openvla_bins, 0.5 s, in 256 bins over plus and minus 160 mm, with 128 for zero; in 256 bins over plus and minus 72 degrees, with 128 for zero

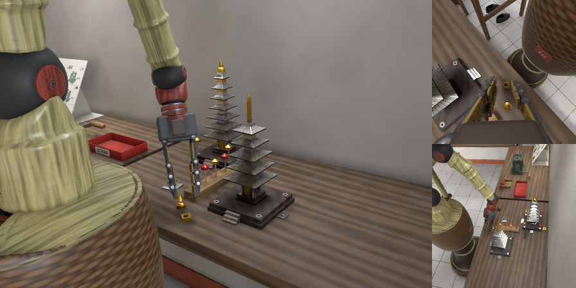R -74 108 958, 14 99 -6, -97 13 -19, 35. Base. Camera 514, -5 -93 -35

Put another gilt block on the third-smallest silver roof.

127 143 132 128 129 129 68 128 128 128
